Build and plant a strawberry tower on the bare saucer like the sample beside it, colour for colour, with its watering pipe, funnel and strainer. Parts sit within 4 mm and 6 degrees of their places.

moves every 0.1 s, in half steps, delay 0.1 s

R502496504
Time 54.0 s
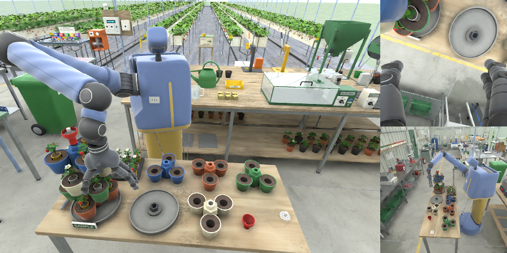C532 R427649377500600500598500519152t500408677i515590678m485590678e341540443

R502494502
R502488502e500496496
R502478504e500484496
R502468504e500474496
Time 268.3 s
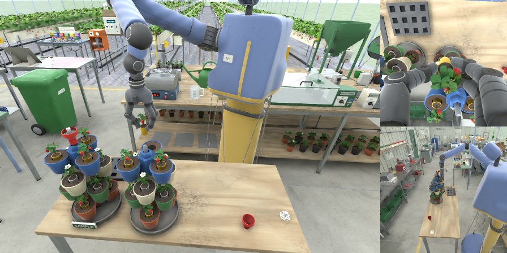C532 R453614430499600500600501490023t500477677i515523678m485524678e421497530

R547490436
R532502451498498500500
R518508472
hold
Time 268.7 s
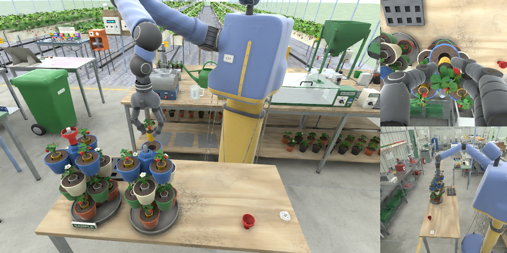C532 R460614419499600500600501492023t500477677i515523678m485524678e427498519

hold
hold
hold
R502524500
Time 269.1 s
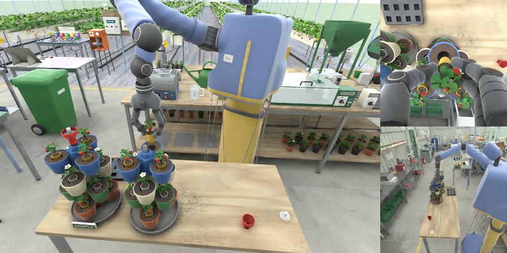C532 R460614419500600500600500492023t500477677i515523678m485524678e427498519

R500548500500498500500
R498554500
R502544500e497528486
R504534502e499520490
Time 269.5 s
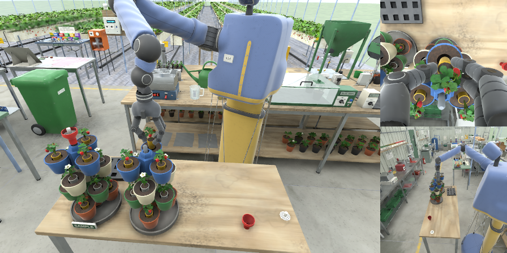C532 R459625418500600500600500493023t500477677i515523678m485524678e426504517

R506524503
R504512504
R504502502
hold
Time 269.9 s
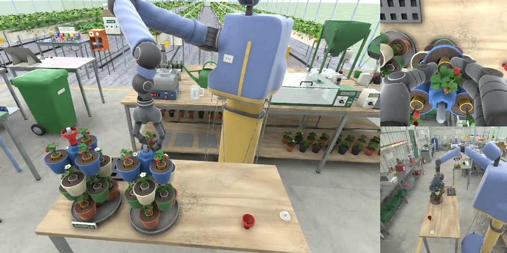C532 R459628419500600500600500493023t500477677i515523678m485524678e425506516

hold
Rt500505498i500496499m500497499
Rt500502500i500499500m500499500
R504494502t500499500i500501500m500501500
R504492502t500498500i500502500m500502500
R502492500t500497500i500503500m500504500
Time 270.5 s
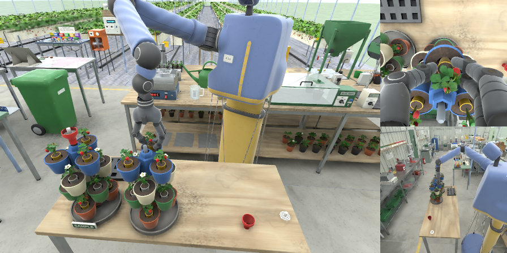C532 R459628419500600500600500493025t500476677i515524679m485525678e425505516

R502492500t500496500i500504500m500505500
R504488500t500487500i500511500m500512500
R504484502t500480500i500518500m500519500
R504472502t500480499i500519499m500518500
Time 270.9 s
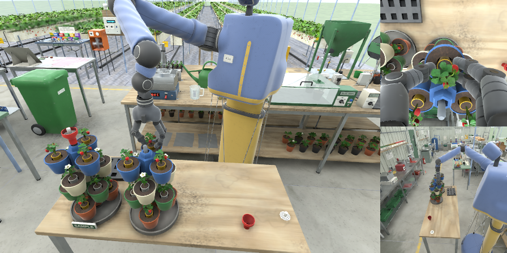C532 R459626418500600499600500493042t500468677i515531679m485533678e425504517

R504460502m500511500
R504446500m500505500
R504436500t500498500
R504426500i500501500e515462507
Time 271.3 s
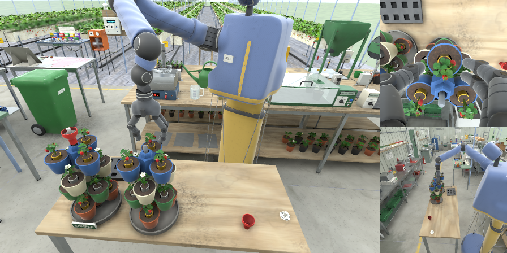C532 R459618418500600499600500493073t500451676i515547678m485547678e426499519

R508424499e518460504
R525440492e521472490
R547462482e538468475
R572486470e554468455
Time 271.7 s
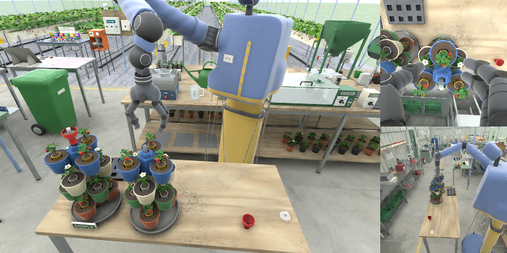C532 R461605418500600499600500493074t500451676i515547678m485547678e429493520

R591500462e555486443
R599514460e549508438
R597526462e545522436
R591538464e541532434
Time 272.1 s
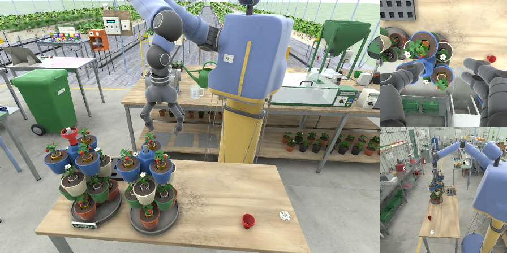C532 R481606409499600500600501493074t500451676i515547678m485547678e443489506

R587550467e539540435
R580562469e537548437
R574572472e535554441
R566580476e531560443
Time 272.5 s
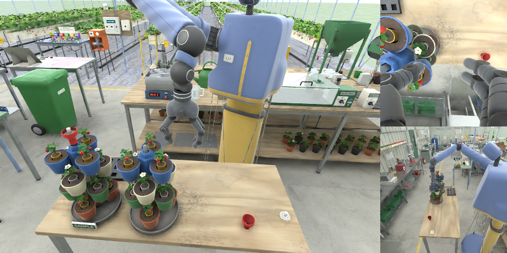C532 R498618402499600500600501493074t500451676i515547678m485547678e452498493

R558586479e522576446
R549592482e514582453
R541596484500498500500
R533598489
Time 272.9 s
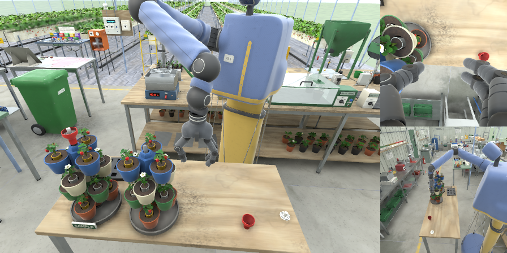C532 R508635397500600500600501493074t500451676i515547678m485547678e455509485

R529600491
R524602494
R520602494e512574475
R516604497e514572477
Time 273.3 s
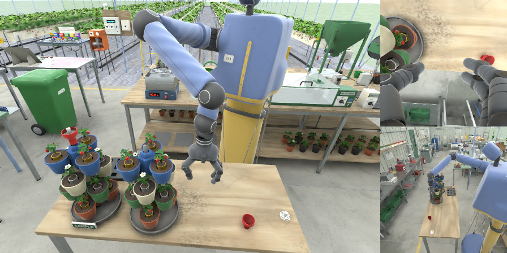C532 R515660395500600501600501494074t500451676i515547678m485547678e460529475

R512602497e514574479
R510600499498498500500e513572483
R508590499e509570487
R504572502498500500500e511556489
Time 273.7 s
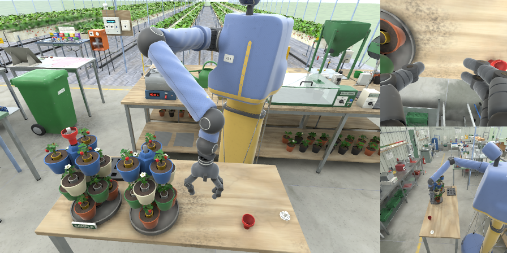C532 R517682394500600501600500495074t500451676i515547678m485547678e463544471

R502550502
R504526502
R502506502
hold
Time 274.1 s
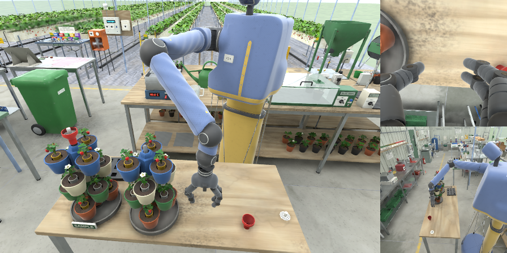C532 R517692394500600500600500494074t500451676i515547678m485547678e464548470

hold
B500500501
B500501510
B499502527
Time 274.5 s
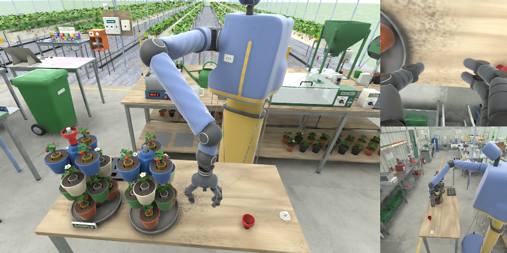C532 R517692394500600500600500495074t500451676i515547678m485547678e465548469

B498503544
B497504555
B497505559
B498505556
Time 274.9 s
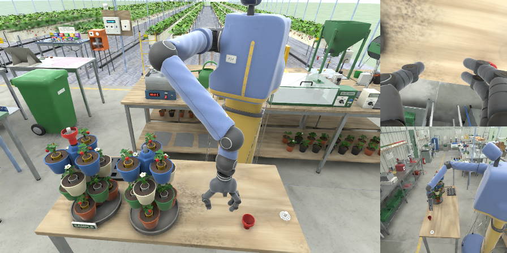C532 R545692385500600500600500508074t500451676i515547678m485547678e485548451

B499504546
B499502531
hold
hold
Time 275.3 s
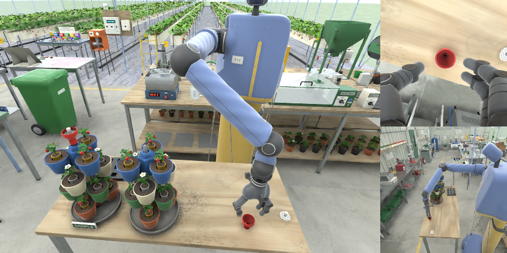C532 R568692381499600500598501520074t500451676i515547678m485547678e498548442

hold
hold
hold
hold
